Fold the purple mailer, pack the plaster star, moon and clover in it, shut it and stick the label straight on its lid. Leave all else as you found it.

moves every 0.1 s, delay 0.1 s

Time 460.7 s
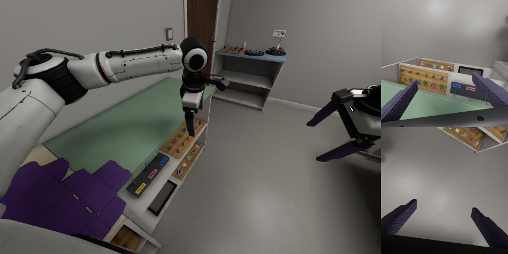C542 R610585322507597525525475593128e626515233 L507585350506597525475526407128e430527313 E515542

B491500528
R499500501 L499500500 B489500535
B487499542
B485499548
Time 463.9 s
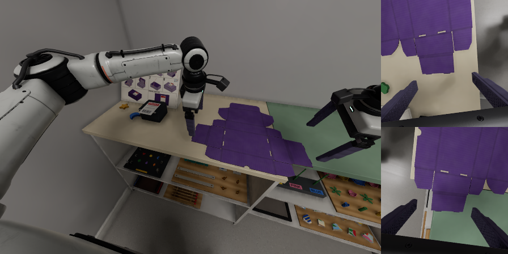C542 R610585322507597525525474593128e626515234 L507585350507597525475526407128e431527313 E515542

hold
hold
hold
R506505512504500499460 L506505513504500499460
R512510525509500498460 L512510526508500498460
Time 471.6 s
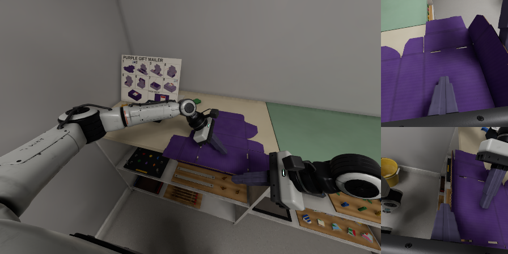C541 R538606299444577531532486594000e631532232 L539616333563576483472501404000e430557312 E515542

R506499528490498493500
R505503525492499493500
R505505523494499494500e483493526
R504505518497500495500
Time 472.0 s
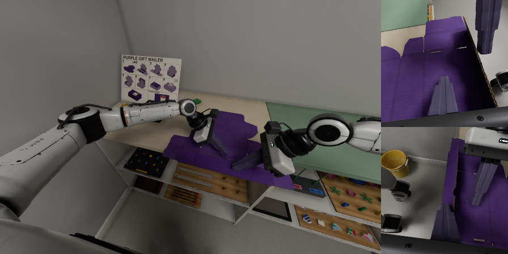C542 R541605310452586515528499596000e624528246 L539616333563576483472501404000e430557311 E515542

R503505514500500496500
R502503509
R501501505502501500500
R498496496504501504500
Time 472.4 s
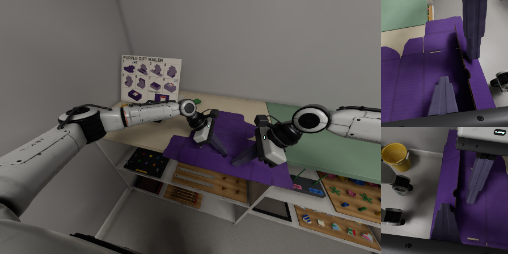C541 R542607314457589511527501596000e619527252 L539616333563576483472501404000e430558311 E515542

R496491485507501507500
R497490476510502509500
R500489471512503509500 L500507495
R505483472510502508500 L500501495
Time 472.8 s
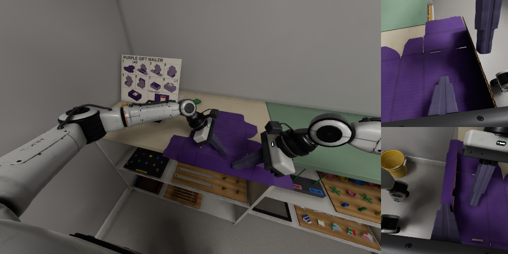C542 R541604308450584521530494595000e626528242 L539616333563576483472501404000e430558311 E515542

R509479477507501506500 L500494496
R507486487 L500492498
R502495496
hold
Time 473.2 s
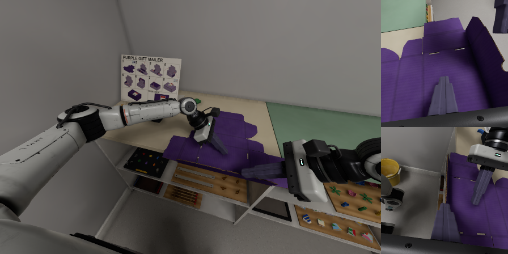C542 R544597298443576532533486593000e633531223 L539614331562577482472500404000e429556312 E515542

hold
hold
L500500500
R508496501499499502500 L498488497501500504540
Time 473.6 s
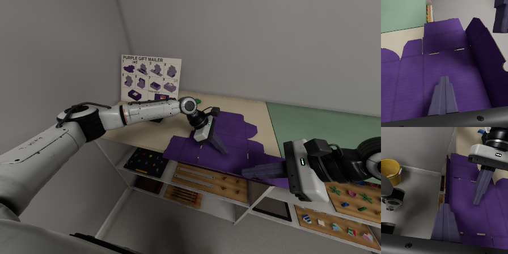C542 R543596298443576531533486593000e633531224 L539614331562577482472500404000e430556312 E515542

R522488504496498504500 L494466491503500511540e505465507
R532483506494498507500 L493455482505500516540e509453507
R533482508493497508500e502501492 L494460474505500517540e515454505
R532485512492498509500e499503504 L496472465505500518540e521458502
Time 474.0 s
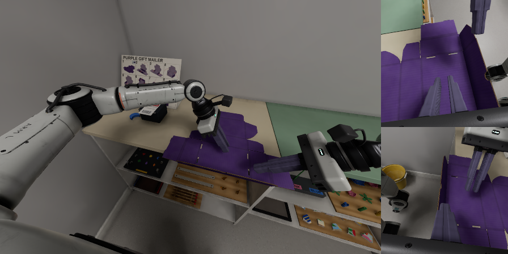C542 R554591300437573525531495595000e634533219 L537600326548587486472500404027e431545314 E515542

R530489516490499510500e498504512 L497484454505500519537
R530494519488500511500e495502523 L499495455504500517500
R529499523486502512500 L499507466503500512500
R528502527485503513500 L499517481501500507500
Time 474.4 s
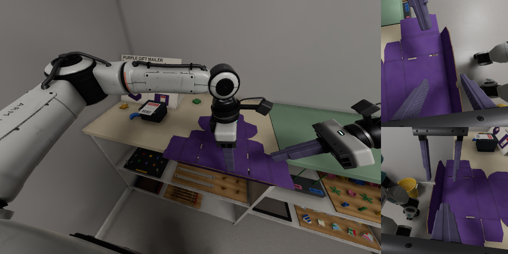C541 R567586307425565512529516594000e633533224 L536594308524597494472501404075e443528314 E515542

R527503528485503512500e486520541 L501523494500500503500e507502500
R525503525486502511500e482526540 L501525500e505511501
R521504519488502509500e481524536 L501521502
R517503517490502507500e479520531 L501518503
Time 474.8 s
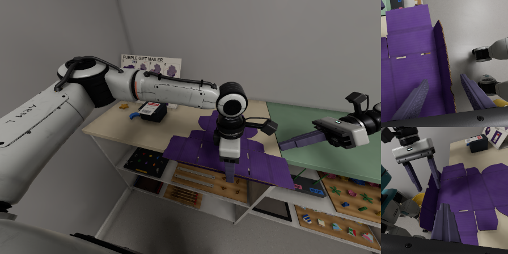C542 R578587318414551501526541587000e627540241 L536603305519598494472500404075e448529314 E515542

R516502516491502506500e474516534 L501517503
R512502511494502505500e479512526 L500513501
R505502505497501502500 L500505501
hold
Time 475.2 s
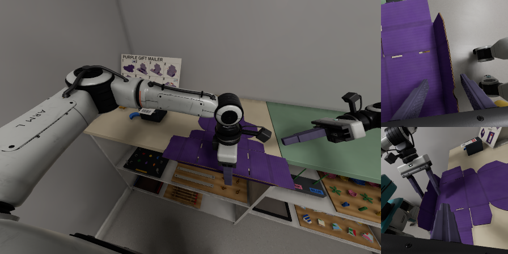C542 R584588323410543498523553582000e617548255 L536609305520598494472500404075e448533314 E515542

hold
hold
hold
R500500500500500500540 L500500500500500500460
R500500500500500500540 L500500500500500500460
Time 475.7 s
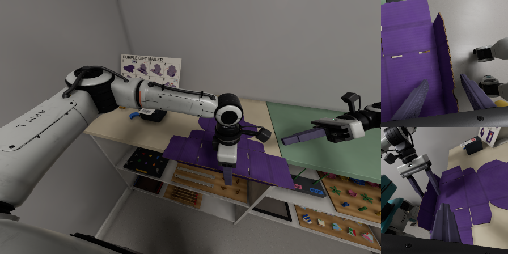C542 R584588323410544498524553581000e616548256 L536609306520598494472500404075e448534314 E515542

R500500500500500500540 L500500500500500500460
R500500500500500500540 L500500500500500500460
R500500500500500500540 L500500500500500500461
R500500500500500500536
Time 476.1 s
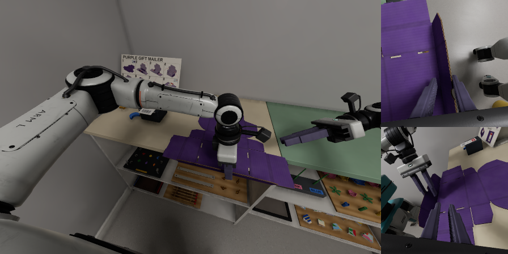C542 R584588323410544498524553581029e616548256 L536609306520598494472500404035e448534314 E515542

hold
hold
hold
hold
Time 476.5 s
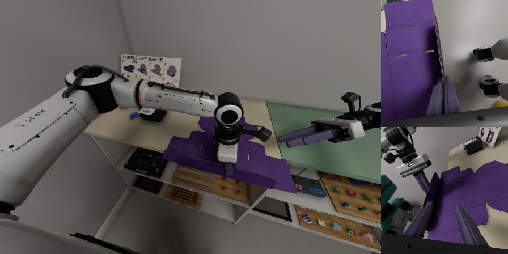C542 R584588323410544498524553581055e616548256 L536609306520598494472500404002e448533314 E515542

L499502500501500500500
L499504501504500499500
L500507502507500498500
L500510503510500498500
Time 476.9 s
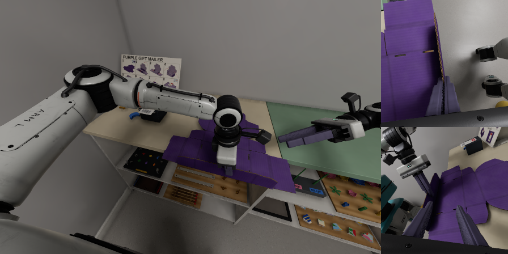C542 R584588323410544498524553581055e616548256 L536610306521598498472505404002e448533314 E515542

L500512504512500497500
L499513503514500497500
L500513502515500496500
L500513502514500496500
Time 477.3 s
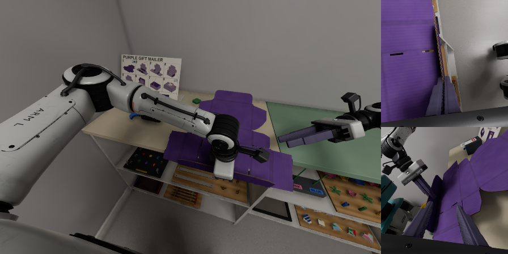C542 R584588323410544498524553581055e616548256 L536614307527595518473525407002e448532314 E515542

L500512503513500497500
L500511504512500497500
L500509504509500498500
L501506503506500499500
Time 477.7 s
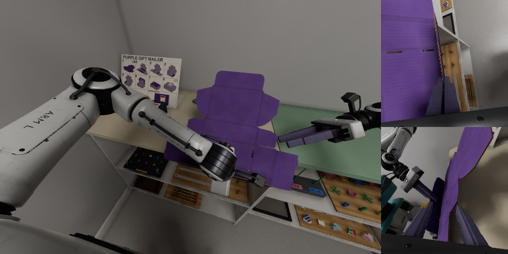C542 R584588323410544498524553581055e616548256 L536618308532588536475544414002e450534314 E515542

R495500502 L501504503504500499500
R478501508e500506498
R460501513e499510498
R452500516e496508501 L500501501
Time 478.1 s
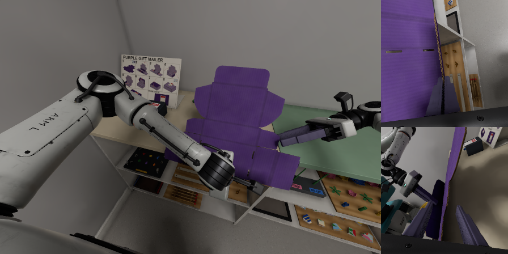C542 R577588326410544498524553581055e616549256 L537620308533585540476548416002e452536314 E515542

R455500515e493507507
R465500511e493508506
R476500508e495506503
R488500504e497505503
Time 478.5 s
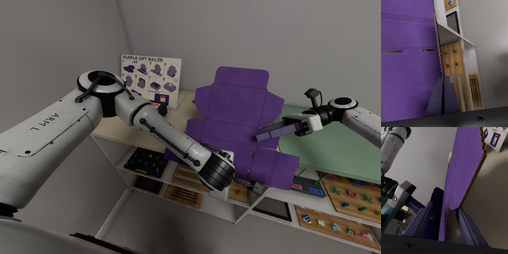C542 R560588331410544497523553581055e614553258 L537620308533585540476549416002e452536314 E515542

Re499503501
R500501500
hold
hold
R501500500500500500460
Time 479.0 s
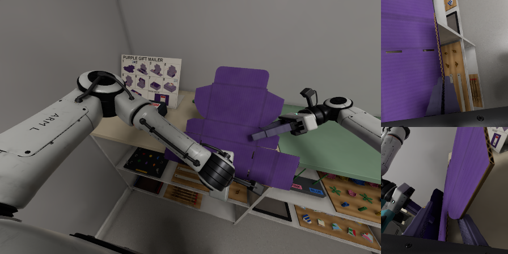C542 R558588332410544498524553581055e613554259 L537620308533585540476549416002e452536314 E515542

R501500500500500500460
R500500500500500500460
R500500501500500500460
R500501501500500500473
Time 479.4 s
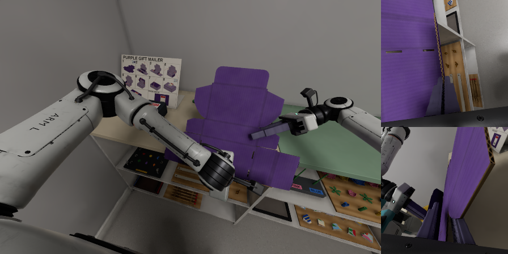C542 R558588332410544498524553581017e613554259 L537620308533585540476549416002e452536314 E515542

hold
hold
R500501501501500499500 L500500501499500501500
R501503504504500499500 L500499501497500501500
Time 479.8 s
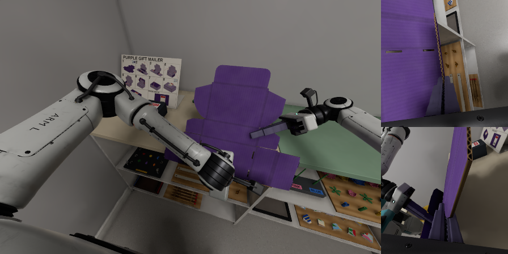C542 R558588332410544498524553582002e613554259 L537620308533586539476548416002e452536314 E515542

R502506508507500498500 L499497500494500502500
R503510511510500497500 L499495499491500503500e495491500
R504514512513500496500 L499493499489500504500e495491500
R504517512515501495500 L499492499489500504500e495493500
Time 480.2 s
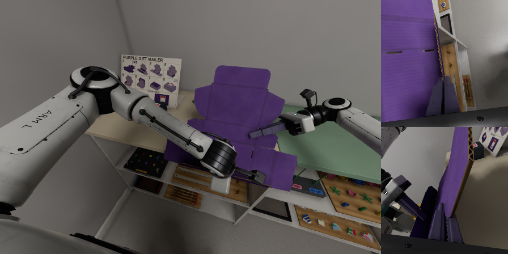C542 R559591335411546502524543587002e612555259 L536618307530591529474537411002e450534314 E515542

R503520510515501495500 L500491500489499504500e497495500
R503522509515500495500 L500491501489499504500e498497500
R502523506515500495500 L500491502489500504500e499499500
R501523504514501496500 L500492503490500504500e501502500
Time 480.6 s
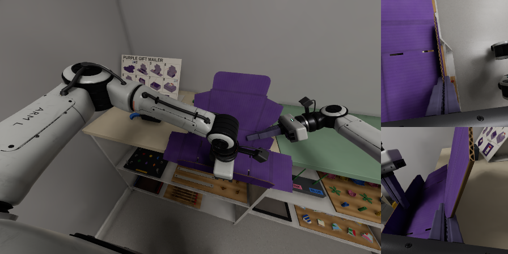C542 R560599339414550513527522594002e614558256 L536614306525596511472518406002e448532314 E515542

R501521502512500496500 L501494503491499503500e502502500
R500518501510500497500 L501496503493499503500
R500514500508500497500 L501497503495500502500
R500511500506500498500 L500499502496500502500
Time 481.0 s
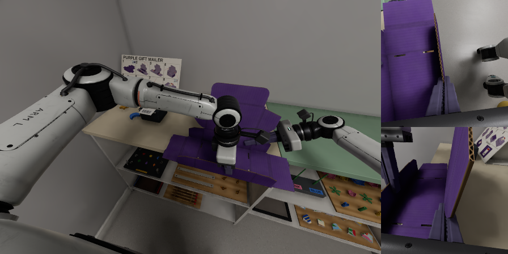C542 R560607340417551521528505596002e617562251 L536610307521598497472503404002e448532314 E515542

R500507500504500499500 L500501502498500501500
hold
L500503501
hold
L500503501500500500540
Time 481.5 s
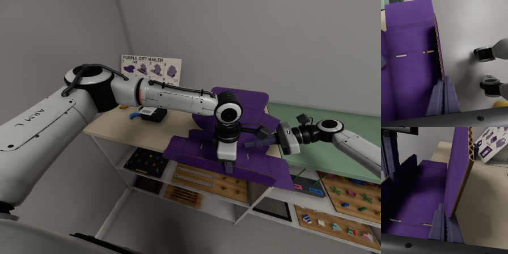C542 R560608339417551523527501596002e617564249 L536609308520598494472500404002e448533314 E515542

L500502501500500500540
L500499500500500500540
L498484499500500500540
R500502500 L495463498500500500524
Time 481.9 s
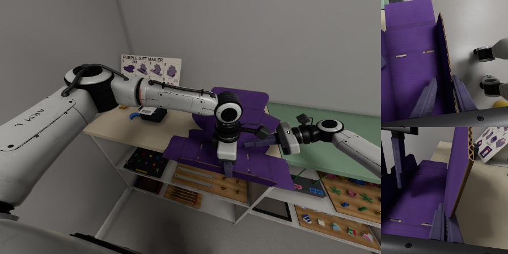C542 R560608339417551523527501596002e617564249 L536608307520598494472500404042e448533314 E515542

L489454505499500496500e478479498
L481456515497500490500
L475460524495500486500
L472463528495500483500
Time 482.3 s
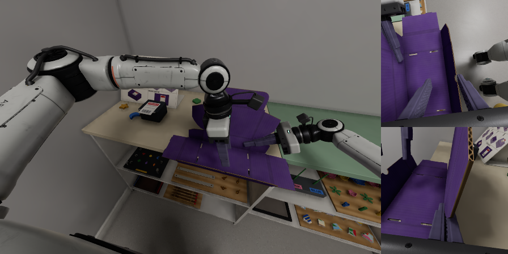C542 R560608339417551523527500596002e617563249 L530588312530595492472500404060e438525313 E515542

L471465529495500482500
L471465530494500482500
L472465531494500483500e462512487
L473465532495500483500e469508487
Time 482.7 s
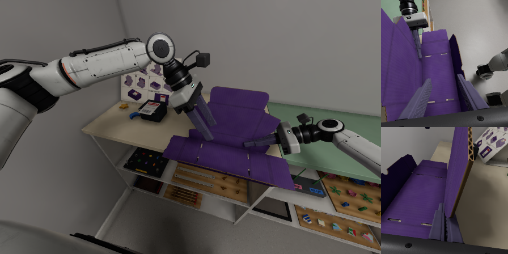C542 R560608339417551523527500596002e618563249 L517572325555582484472500404060e414531309 E515542

L478468534495500484500
L485472537496500485500
L497478541497500487500
L509483544497500489500
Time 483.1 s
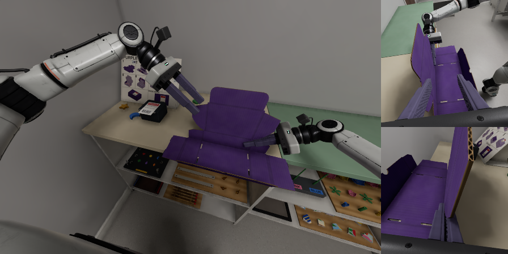C542 R560608339418551523527500596002e617564249 L508559340573565479472500404060e405536306 E515542

L521491533498500493500
L530500513499500497500e526499509
L536505498500500499500e520499506
L538506492e518501505
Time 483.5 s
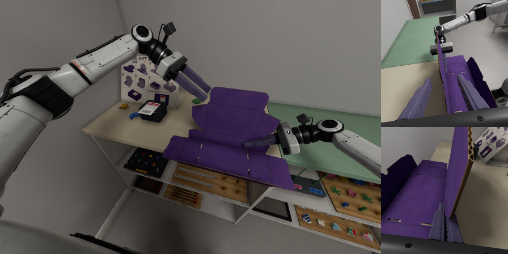C542 R560608339417551523527500596002e617563249 L518556351578557477472500404060e418537311 E515542

L529506493e513502503
L513503497
hold
hold
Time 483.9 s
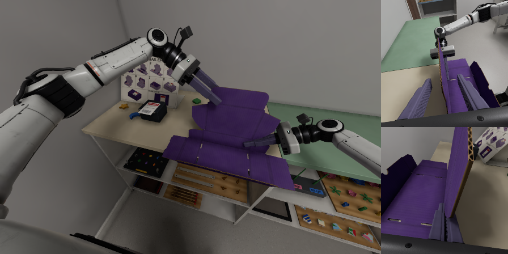C542 R560608339417551523527500596002e617563249 L528557349578558477472500404060e424537312 E515542

L500500500500500500460
L500500500500500500460
L500501500500500500460
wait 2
L500500501500500500460
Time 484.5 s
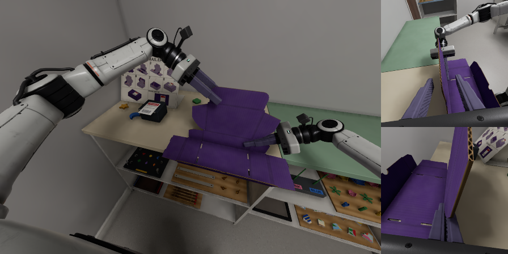C542 R560608339417551523527500596002e617563249 L528557349579558477472500404041e423537312 E515542

hold
L500500500
hold
L502500506
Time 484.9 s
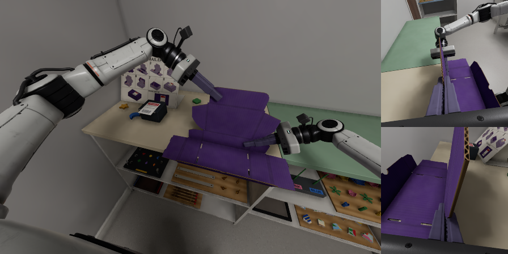C542 R560608339417551523527500596002e617563249 L528557349579558477472500404002e423537312 E515542

L505501516501500500500
L507504523505500498500
L508507527509499497500
L508511528513499496500
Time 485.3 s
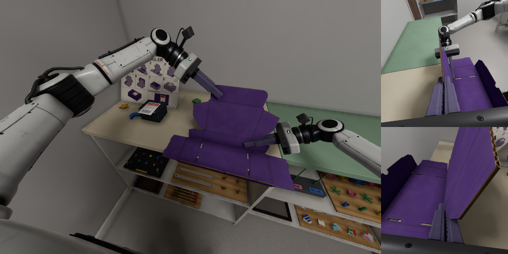C542 R560608340418551524528501596002e617563249 L530558356579557479471505404002e429537314 E515542

L508515529516499495500
L507519527518498494500e493511499
L506522524519498494500e489516498
L503521516522498493500e478521496
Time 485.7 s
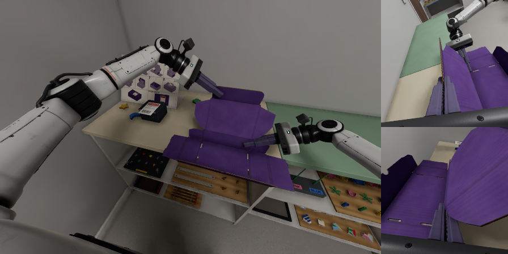C542 R560609340418551524528501596002e617564249 L533564366583555492472529408002e432540314 E515542

L501517507528499492500
L499512499530499491500
L498508496528500492500
L498505496520500494500
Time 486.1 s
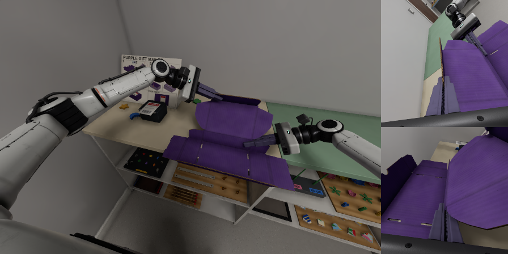C542 R560609340417551523528501596002e617564249 L534569369589543514479566428002e420550311 E515542

hold
hold
L499500499498500501512
L497491491487500504500
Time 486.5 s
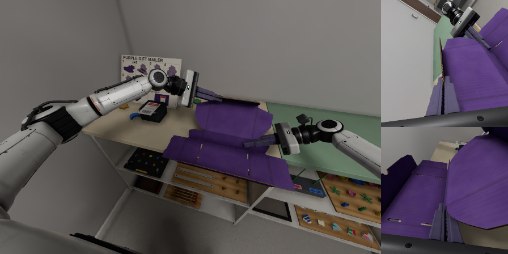C542 R560609340417551523528501596002e617564249 L533570368591538519481575437002e415554308 E515542

L494482482475500507500e504471506
L491479476471500508500
L486481477473500508500
L470486491483500505500
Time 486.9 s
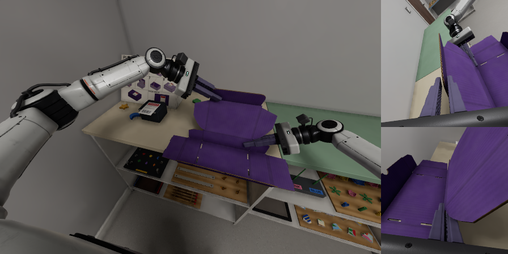C542 R560608340417551524528501596002e617564249 L530562360586551503475546415014e416544310 E515542

L454494507493499502500
L448506516494497504500e481496493
L451516516491496508500e488494495
L458526515490495510500e495497498
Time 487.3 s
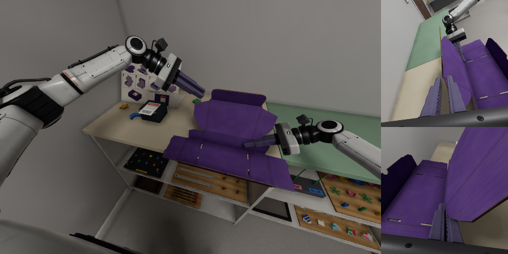C542 R560609339417551524528500596002e618564249 L513561362583556497475532409014e411541308 E515542

L466534513491495511500e499501499
L479541510495496510500e502504501
L491548506498497509500e503509501
L499554504500498509500e505513501
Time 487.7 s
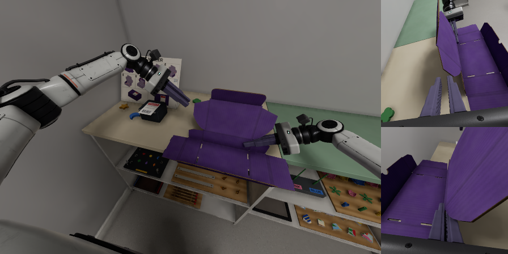C542 R560609339417551524528500596002e617564249 L498577368573568496478517404014e409541307 E515542

L504556503502499509500e508515502
L510553501502499508500e510513503
L516546497502499506500e510510503
L524537493502500505500e514510504
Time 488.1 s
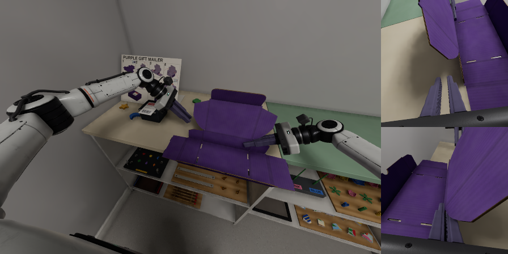C542 R560608339417551524528500596002e617563249 L501601368564577498478516404014e413547309 E515542

L527528488502500504500
L508515479505498503500
L485505471509496502500
L483499465511496501500
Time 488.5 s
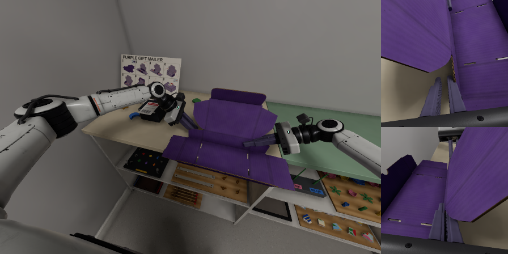C542 R559608339417551523527501596002e617563249 L506611361560580504479521404014e414550308 E515542

L496500461511497502500
L511500462511497504500
L521500467510497505500
L526500477507497506500e519494512
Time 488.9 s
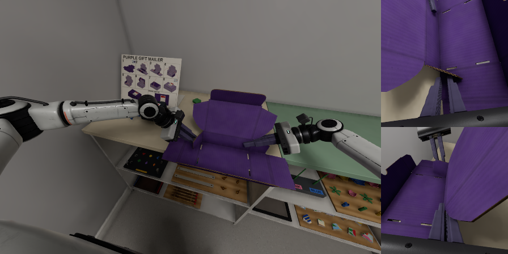C542 R560608339417551522526500597002e617564250 L507611345556580522483537409014e400547302 E515542

L526500487504498507500e531492517
L526499496502498508500e534495517
L525500501502498507500e536497515
L523500506502499506500e533496512
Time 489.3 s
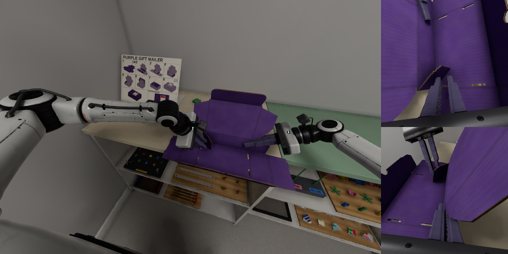C542 R560608339417551523527500596002e617564249 L518611340546584529482541410014e411544308 E515542

L518500509502499505500e529496509
L510500506
hold
L499500501500500500500
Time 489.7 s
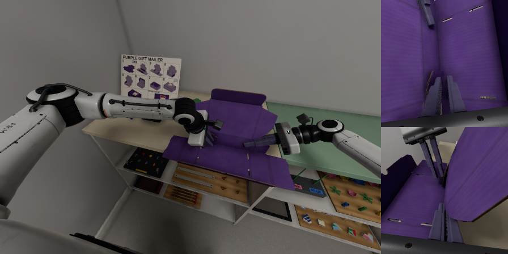C542 R560608339417551523528500596002e617564249 L524611343540586532481542411014e423543312 E515542

hold
L500500501
L498500500500500499486
R500502500 L489500496499501496500
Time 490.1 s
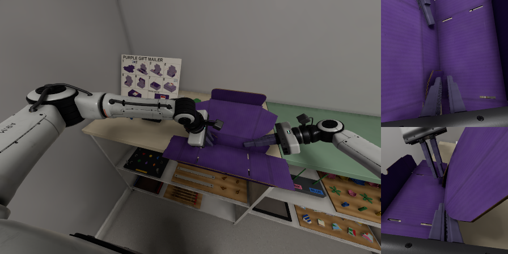C542 R560608339417551524528500596002e617564249 L524611343540586532481542411014e423543312 E515542

L478501493497502493500
L470501496496502491500
L466500500495502491500
L461501496492503498500
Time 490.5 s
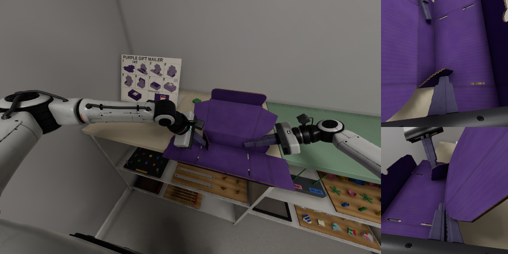C542 R560608339417551523528500596002e617564249 L513611341550582527484540410000e409545307 E515542

L457501489490503506500
L458500482489502510500
L460500477489502511500e486487491
L465501471490502511500
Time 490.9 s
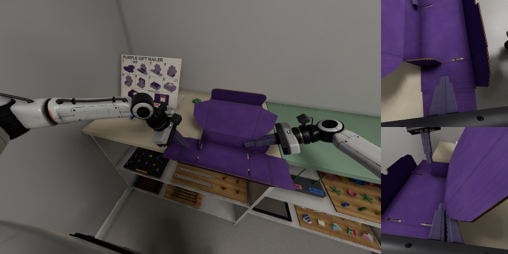C542 R560608339417551523527500596002e617564249 L495611335544589513478525406000e396543300 E515542

L471501464490501511500
L476501460490501511500
L481501459491502511500
L494504464494501510500
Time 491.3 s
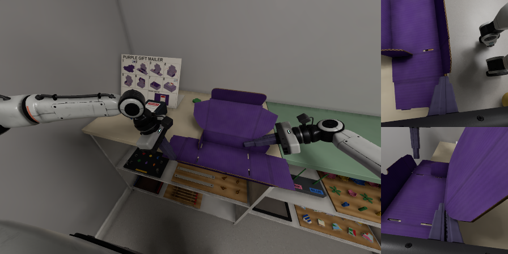C542 R560608339417551523527500596002e618563249 L484610322532595501474510404000e392539296 E515542

L509507472496501507500
L524509479498501505500e529498521
L532509488499500504500
L523500513
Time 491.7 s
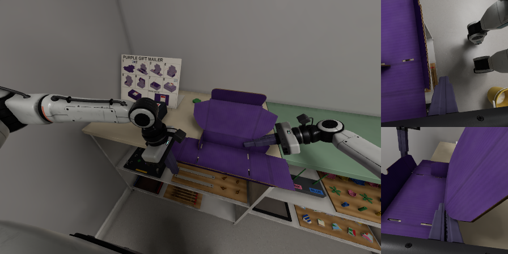C542 R560608339417551523527500596002e618564249 L489614308521598494472500404000e399539302 E515542

L509491537
L508491544
L515496538
L524498528e528498511
